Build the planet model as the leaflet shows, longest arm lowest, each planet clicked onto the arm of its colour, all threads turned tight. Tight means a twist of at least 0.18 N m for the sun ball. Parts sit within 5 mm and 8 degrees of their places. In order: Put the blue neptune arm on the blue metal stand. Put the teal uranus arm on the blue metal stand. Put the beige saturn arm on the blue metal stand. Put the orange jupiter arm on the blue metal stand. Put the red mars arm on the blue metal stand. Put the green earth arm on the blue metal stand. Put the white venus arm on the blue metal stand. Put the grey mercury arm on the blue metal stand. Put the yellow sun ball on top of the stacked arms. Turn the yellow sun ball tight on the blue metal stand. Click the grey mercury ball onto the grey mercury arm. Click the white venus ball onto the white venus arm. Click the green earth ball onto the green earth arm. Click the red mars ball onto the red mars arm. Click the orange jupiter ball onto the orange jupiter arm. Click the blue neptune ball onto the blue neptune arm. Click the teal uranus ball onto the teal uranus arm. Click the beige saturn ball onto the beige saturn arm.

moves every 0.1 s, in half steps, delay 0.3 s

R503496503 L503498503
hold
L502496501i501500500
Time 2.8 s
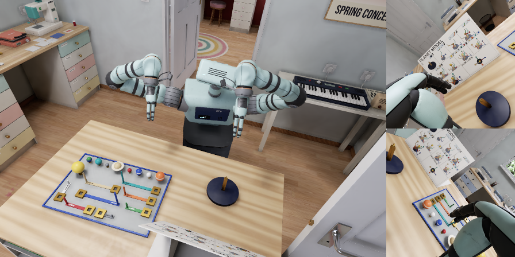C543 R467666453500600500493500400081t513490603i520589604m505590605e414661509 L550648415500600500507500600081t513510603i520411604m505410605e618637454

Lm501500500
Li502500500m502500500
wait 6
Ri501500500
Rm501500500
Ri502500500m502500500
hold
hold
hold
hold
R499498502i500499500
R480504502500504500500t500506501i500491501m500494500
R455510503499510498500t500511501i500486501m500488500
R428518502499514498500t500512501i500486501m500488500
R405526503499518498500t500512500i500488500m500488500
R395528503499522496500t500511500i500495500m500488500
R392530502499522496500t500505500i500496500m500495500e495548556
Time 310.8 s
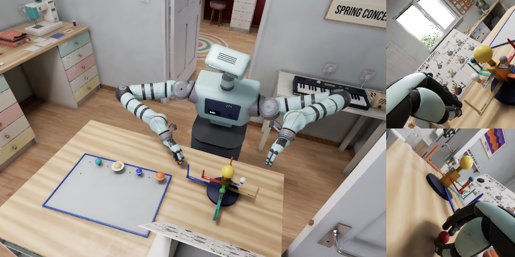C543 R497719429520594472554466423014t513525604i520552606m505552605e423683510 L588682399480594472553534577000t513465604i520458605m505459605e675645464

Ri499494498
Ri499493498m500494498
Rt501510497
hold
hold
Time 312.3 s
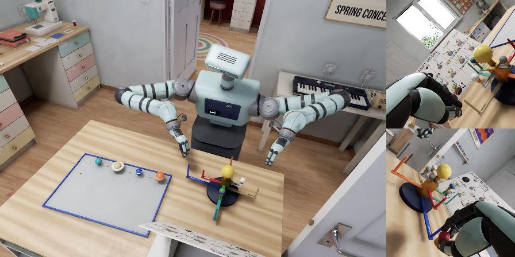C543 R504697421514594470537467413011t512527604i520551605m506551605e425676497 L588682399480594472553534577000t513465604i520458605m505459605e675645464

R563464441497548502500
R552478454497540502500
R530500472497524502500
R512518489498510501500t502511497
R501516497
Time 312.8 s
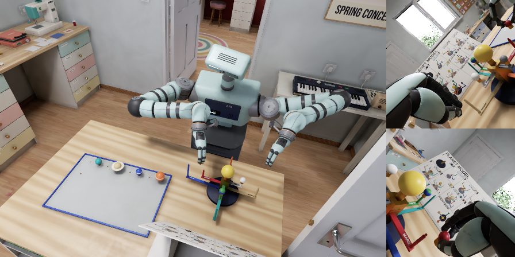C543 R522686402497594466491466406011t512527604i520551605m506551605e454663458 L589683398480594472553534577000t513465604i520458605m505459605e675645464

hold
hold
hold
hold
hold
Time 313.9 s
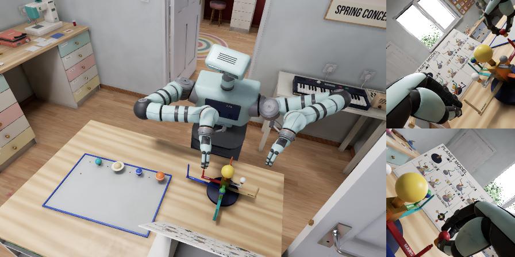C543 R524689400495594466487466407011t513528604i520551605m506551605e457664456 L589682399480594472553534577000t513465604i520458605m505459605e675645465

R500506504
R497502504
R498502501
R497500499
R497500499
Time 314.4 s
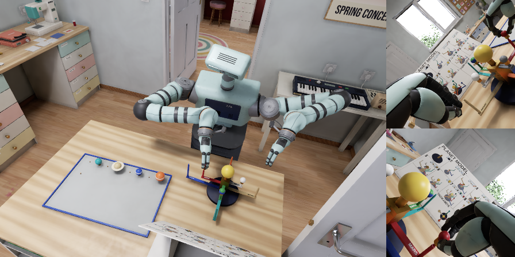C543 R524691400498594466486466407011t513528604i520551605m506551605e456666456 L589682398480594472553534577000t513465604i520458605m505459605e675645464

R497500502
R497500504
R499502503
R500502504
hold
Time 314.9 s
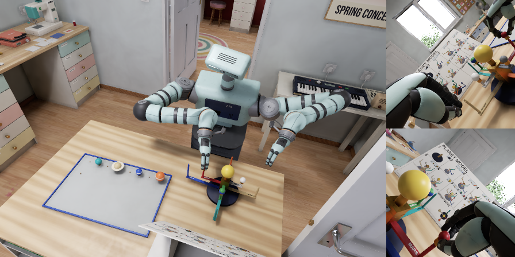C543 R524691400498594466486466407011t513528604i520551605m506551605e456666456 L589682398480594472553534577000t513465604i520458605m505459605e675645465

hold
hold
Rt503511496m499495498
R499498503t503514495i498492497m499494497
R497500504500498496500t504524490i498487495m499489495
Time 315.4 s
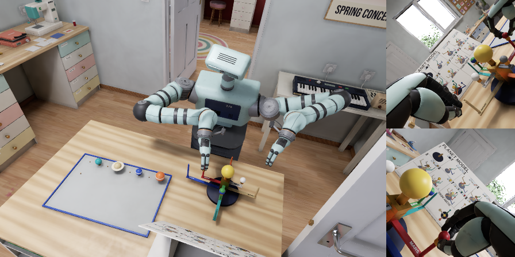C543 R524692400498594466486466407011t513528604i520551605m506551605e456667456 L589683398480594472553534577000t513465604i520458605m505459605e675645465

R498502505500498491500t504527487i497485494m499487494
R497504504t504528487i497484494m499487494
R497508504m500486493
R497510504i497483493m501487494
R497516502i497482492
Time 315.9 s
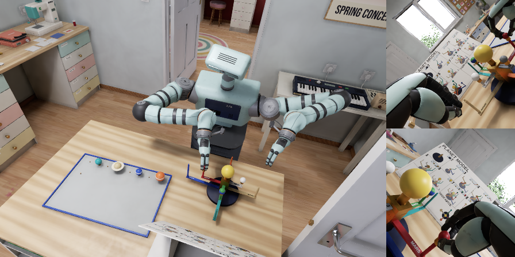C543 R524693400501594466486467407009t513529604i521551605m505551605e455668457 L589682399480594472553534577000t513465604i520458605m505459605e675645465

R498518501
R498520501
Rt502526487i496484494
R500518500
hold
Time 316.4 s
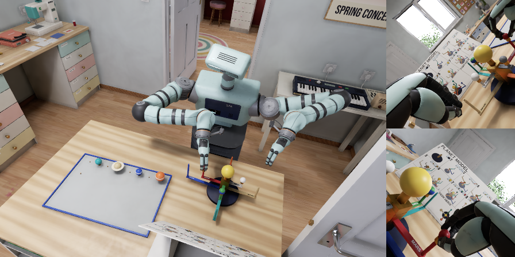C543 R523694401502594465485466407008t514530603i522552605m506551605e454669457 L589682399480594472553535577000t513465604i520458605m505459605e675645464

hold
R500506500t502523489
R500500500t501519492i496485495m499488495
R502494499t501517493i497487496m499490496
R502488499t500515494i497489496m499491496
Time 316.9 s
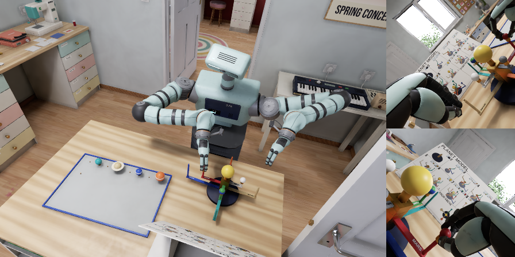C543 R523694401502594465486466407008t515532603i522554606m506551605e454670457 L589682399480594472553535577000t513465604i520458605m505459605e675645464

R501488502t500515494i498490497m499493497
Rt501514495i498492498m500494498
R501492502t501514495i498493498m500495498
Rt501513495i498494498
Rt501514495
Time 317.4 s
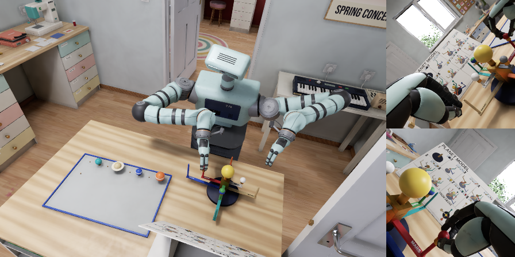C543 R524693400502594466486467407009t514529604i521551605m505550605e454669457 L589682398480594472553534577000t513465604i520458605m505459605e675645464

Ri499495498
Rt501511497i499496499m500497499
Rt500504499i500499500m500499500
Rt500499500i500501500m500501500
Rt500499500i500501500m500501500
Rt500498500i500502500m500502500
Rt500498500i500503500m500503500
Rt500494500i500506500m500507500
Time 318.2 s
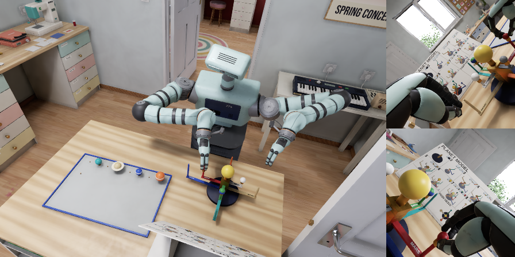C543 R524692400502594466486467407012t513527604i520552605m505551605e455668457 L589682399480594472553535577000t513465604i520458605m505459605e675645465

Rt500488500i500511500m500512500
Rt500484500i500515500m500516500
Rt500485500i500514500m500515500
hold
hold
hold
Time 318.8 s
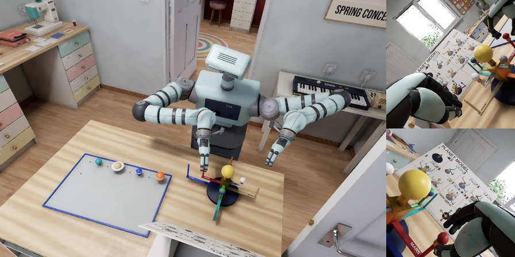C543 R524692400502594466486467407034t513516604i520563606m505562605e455668457 L589682398480594472553534577000t513465604i520458605m505459605e675645465

hold
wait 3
R499494503
R497490504
R497482504
R497474504
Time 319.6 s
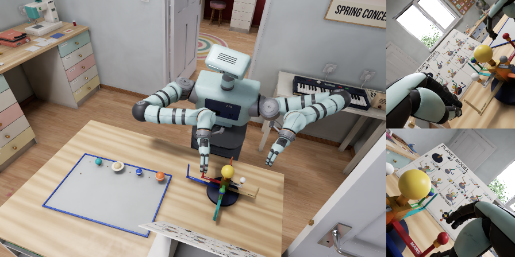C543 R524692400502594466486467407053t513507604i520572606m505572605e455668457 L589682399480594472553534577000t513465604i520458605m505459605e675645465

R497468504
R493466504
R475486505
R453508506499498503500
R423526509499496503500
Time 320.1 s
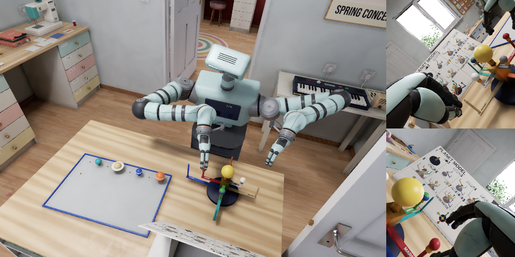C543 R523687400502594466486467407053t513507604i520572606m505572605e455665457 L589682399480594472553534577000t513465604i520458605m505459605e675645465

R401536512499494503500
R392540513500492504500
R391540514500492504500
R394540512500494504500
R403538511500494504500e455508587
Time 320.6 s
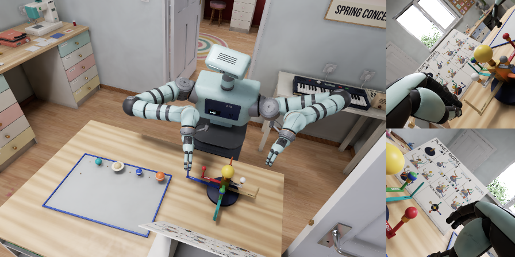C543 R505692402501594466490466406053t513507604i520572606m505572605e442670468 L589682398480594472553535577000t513465604i520458605m505459605e675645464

R424528508500494504500
R449516508
R475508505
hold
hold
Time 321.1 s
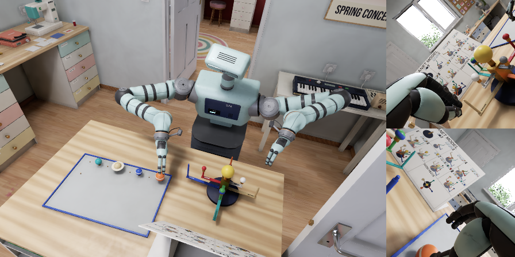C543 R480702404499594466497466406053t513507604i520572606m505572605e427675492 L588682399480594472553535577000t513465604i520458605m505459605e675645464

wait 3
R501496502
hold
hold
R503514501
R503532501
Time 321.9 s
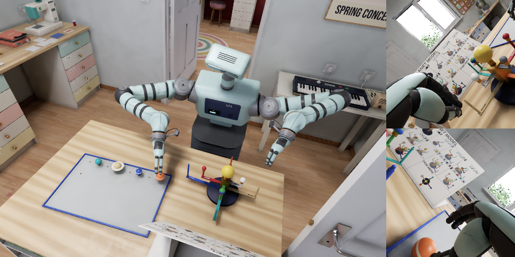C543 R478703404499594466497466406053t513507604i520572606m505572605e426675495 L588682399480594472553534577000t513465604i520458605m505459605e675645464

R501536502
R501532502
R502528503
R502522503498498501500
R499512503
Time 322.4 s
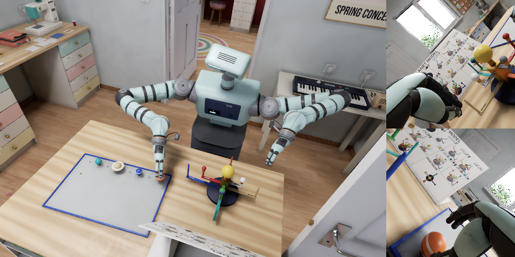C543 R478710404499594466497466406053t513507604i520572606m505572605e426678494 L588682399480594472553534577000t513465604i520458605m505459605e675645464

hold
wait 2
Rt499506500i500496500m500495500
hold
Rt500506500i500496500m500495500
Rt500505500i500495500m500495500
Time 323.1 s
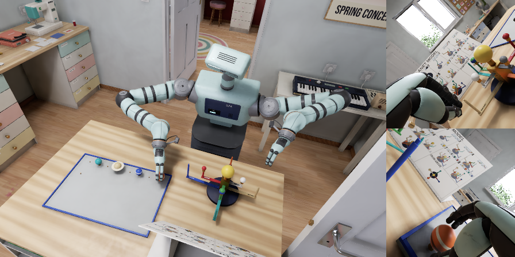C543 R478714404499594465498465406053t513507604i520572606m505572605e426681495 L589682399480594472553534577000t513465604i520458605m505459605e675645464

Rt500504500i500495500m500495500
Rt500504500i500495500m500495500
Rt500504500i500494500m500495500
Rt500499500i500494500m501500500
Rt500501500i500498500m500499500
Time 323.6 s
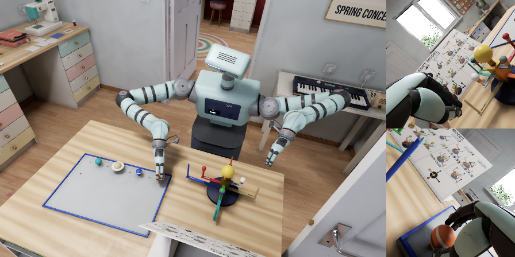C543 R478714404499594466498465406038t513514604i520565606m505565605e426681495 L589682399480594472553534577000t513465604i520458605m505459605e675645464

Rt501507499i499497499m500497499
Rt501514498i499496499m500494499
Rt501510499i499496499m500496499
Rt500510499i500495499m500495499
hold
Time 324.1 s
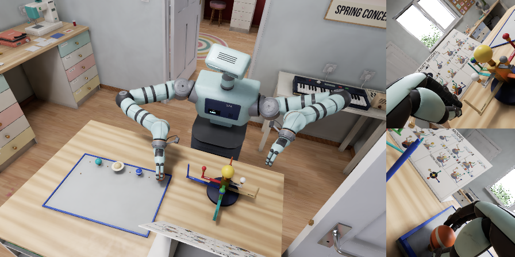C543 R478714404499594465498465406035t513514605i520562606m505563605e426681495 L589682399480594472553534577000t513465604i520458605m505459605e675645464

Rt500510498
hold
hold
R501472502 L501502502505500497500
R506448506 L500510500511500491500
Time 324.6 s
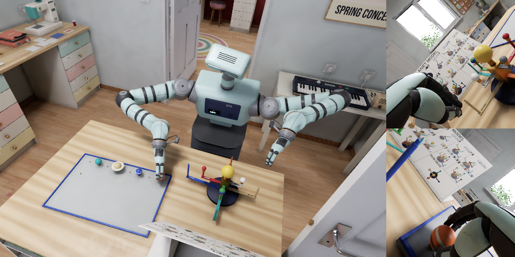C543 R478714404499594466498466406033t512516605i520561605m505562605e426681495 L589682399480594472553534577000t513465604i520458605m505459605e675645464

R529438523500502500500 L501520497520500486500
R557440544500504500500 L501528497525500484500
R578448557500504500500t501512498i499494499m500494498 L500530500526500481500
R589456564500504500500t502513498m500493498 L500526500524500482500
R595462566500504500500t502514497i499493499e534466430 L500518500517500486500
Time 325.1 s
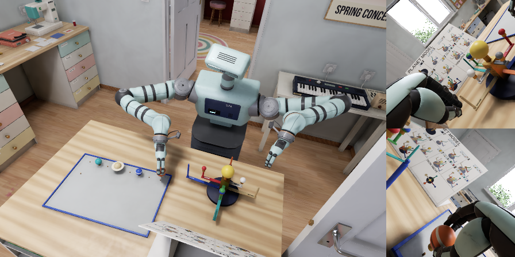C543 R481706406499594465497465406033t512516604i520561605m505562605e426677494 L588685398486597480555524580000t513465604i520458605m505459605e675649458

R599464561502504499500e555472410 L499508503511500491500
R605464548502504499500e580472393 L500502504
R613462533500504500500e599442394
R617464517501504502500e617420406
R617464500501506502500e627422424
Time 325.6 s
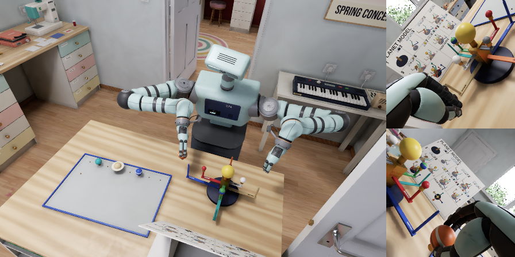C543 R504695422498594465493465406032t513516604i520561605m505562605e435669478 L589692398499600500557501582000t513465604i520458605m505459605e671661444

R615466488 L501496502500500500500
R612468478499504498500
R605472475499504498500e608476467 L497496502
R595482476499502498500e595496474
R564502482e564510482
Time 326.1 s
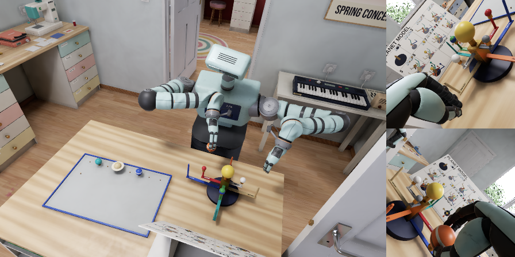C543 R536686425495594466489466407032t513516604i520561606m505562605e466650455 L589692398500600500557500582000t513465604i520458605m505459605e671661444

R530518492499500498500e529522486
R509514500
R499504503
hold
hold
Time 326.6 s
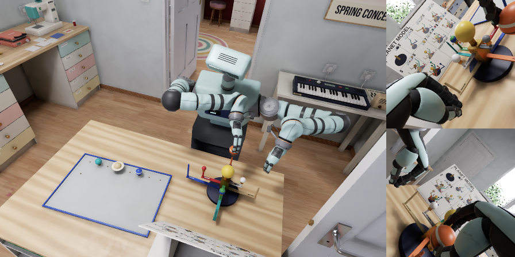C543 R557685419494594466486465407032t513516604i520561606m505562605e489647449 L589693398500600500557500582000t513465604i520458605m505459605e671661443

hold
hold
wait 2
R497496504
hold
hold
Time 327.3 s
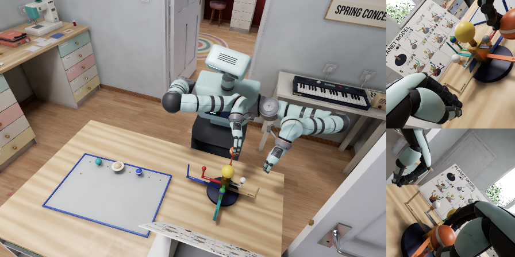C543 R557685419494594466487465407032t513516604i520561606m505562605e489647449 L589692398500600500557500582000t513465604i520458605m505459605e671661443

R498502505499502503500
R499508507501502506500
R501506506501502506500
R500504504
R499502503
R497500499
hold
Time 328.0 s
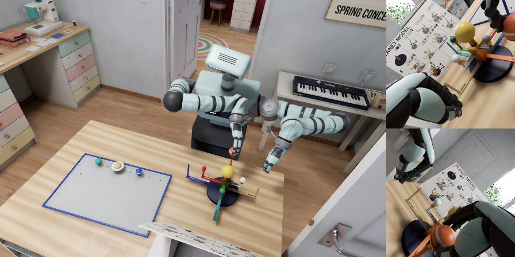C543 R557687419491594466487465407032t513516604i520561606m505562605e490646449 L589692398500600500557500582000t513465604i520458605m505459605e671661443

R497500502t500514497
hold
R499502503
hold
hold
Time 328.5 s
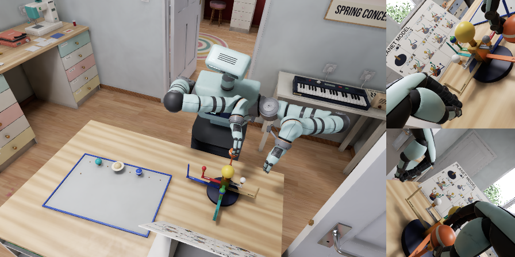C543 R557688419491594466486465407032t513516604i520561606m505562605e490646449 L589692398500600500557500582000t513465604i520458605m505459605e671661443

hold
R498500505t501522494i498489497m500489496
R498504505t503531489i498484495m499484494
R499506503
R499508503t503532488i498483495m499483494
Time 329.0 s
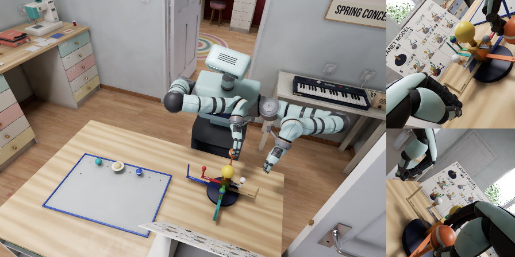C543 R557689419491594466486465407032t513517604i520561606m506562605e490647449 L589692398500600500557500582000t513465604i520458605m505459605e671661443

R499512503
R499518503
R498522501
R497522499
hold
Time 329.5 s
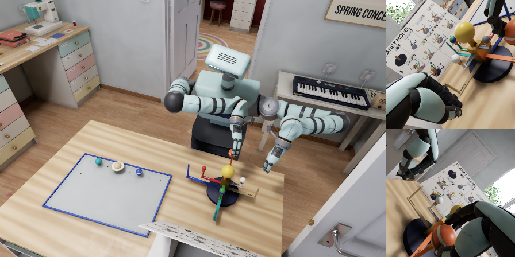C543 R557690419491593466486465407031t512519604i520561605m505562605e491647448 L589692399500600500557500582000t513465604i520458605m505459605e671661443

hold
hold
R496510498t503526492i498485497m500485496
R496502497t503522494i499487497m500487496e493514495
R496496497t502520495i499488498m500488497e495514496
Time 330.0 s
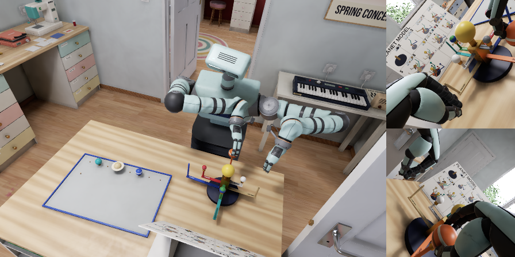C543 R557690420491593465486464408031t512518604i520561605m505562605e491648448 L589692399500600500557500582000t513465604i520458605m505459605e671661443

R498492501t502518496i499488498m500488497e499506498
R499492503t502517496i498490498m500490497e497502499
R499492503t502517496i499491498e493500499
R497492504t502516496i499492498m500492497
R497490504t501516497m500492498
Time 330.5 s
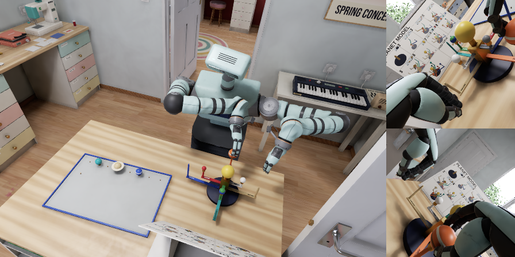C543 R557689419491594467486465407031t512517604i520560606m505562606e490648448 L589693398500600500557500582000t513465604i520458605m505459605e671661443

Ri499493499
Rt501515497m500493498
Rt501516496i499494499
hold
Rt500512498i499496499m500495499
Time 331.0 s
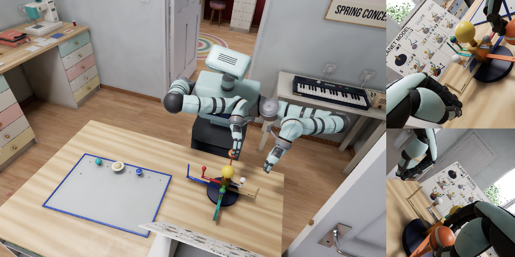C543 R557688419491594466486465407031t513516605i520560606m505561606e490647448 L589692398500600500557500582000t513465604i520458605m505459605e671661443

Rt500504500i500498500m500498500
Rt500499500i500501500m500501500
Rt500499500i500501500m500501500
Rt500498500i500502500m500502500
Rt500498500i500503500m500503500
Rt500495500i500507500m500506500
Rt500491500i500511500m500509500
Rt500493500
Ri499505499m500505499
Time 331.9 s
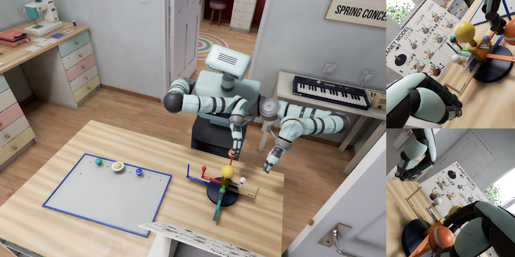C543 R557688419491594466486465407037t513513605i521563606m505564606e490647448 L589692398500600500557500582000t513465604i520458605m505459605e671661443

hold
hold
Rt500501500
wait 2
R500494504
R500490504
R499482503
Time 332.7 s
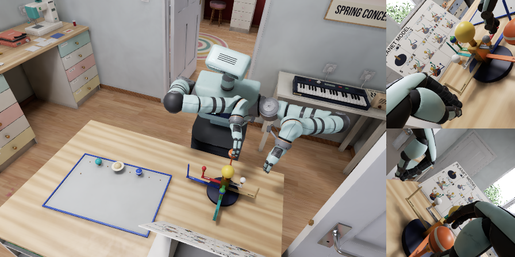C543 R557688419491594466486465407053t513507605i520572605m505572605e490647448 L589692398500600500557500582000t513465604i520458605m505459605e671661443

R499474503
R499464503
R497460502
R478476501
R452498500499498498500e448524497
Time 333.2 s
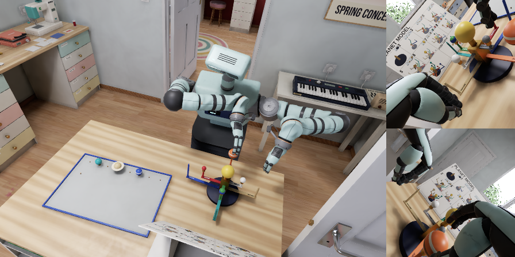C543 R557684419491594466486465407053t513507605i520572605m505572605e490645449 L589692398500600500557500582000t513465604i520458605m505459605e671661443

R422512496499496498500e415548500
R400518494e395558509
R391520495502498499500
R389520494502496499500
R387520495500496500500
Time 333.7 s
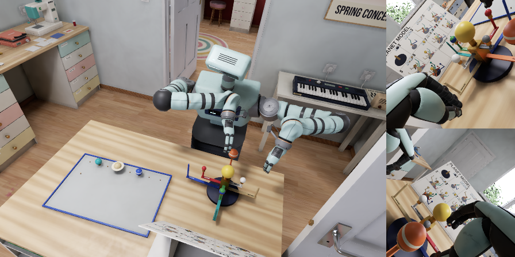C543 R545682418492594466488465407053t513507605i520572605m505572605e479647451 L589692398500600500557500582000t513465604i520458605m505459605e671661443

R387520495500496500500
R388522492e403576576
R386522493500498500500
R387520495499496498500
R389520494
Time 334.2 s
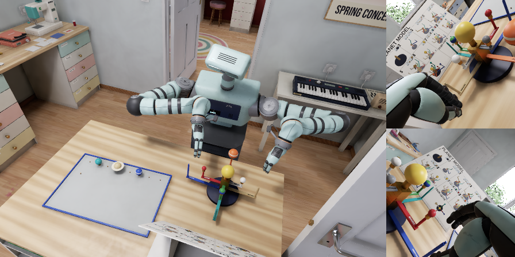C543 R514688416495594466491466406053t513507605i520572605m505572605e448665463 L589692398500600500557500582000t513465604i520458605m505459605e671661443

R389520494500496500500
R389520494500496500500
R389520494500496500500
R392522492500496500500
R398524493499496498500
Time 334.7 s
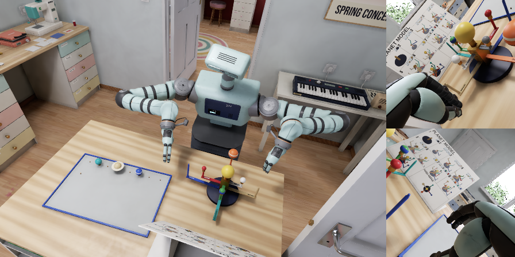C543 R483695413497594466494466406053t513507605i520572605m505572605e427677491 L589692398500600500557500582000t513465604i520458605m505459605e671661443

R410528496
R443530497
R475530500498500501500
R494518501
R501504502
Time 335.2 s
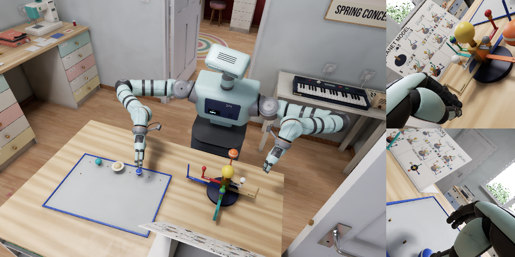C543 R455703411499594466497466406053t513507605i520572605m505572605e422675513 L589692398500600500557500582000t513465604i520458605m505459605e671661443

hold
hold
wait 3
R503496501
hold
hold
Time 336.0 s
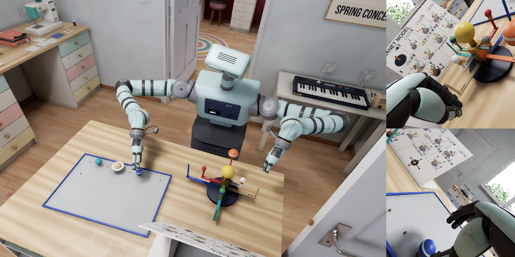C543 R454706411499594466497466406053t513507605i520572605m505572605e422676515 L589692398500600500557500582000t513465604i520458605m505459605e671661443

hold
R500512500t500504499i500494500m500495500
R500528500
R501530502502498499500t500504500m500495500
R499526503i500499500m500499500
R499524503500500500500t500507500i500497500m500497500
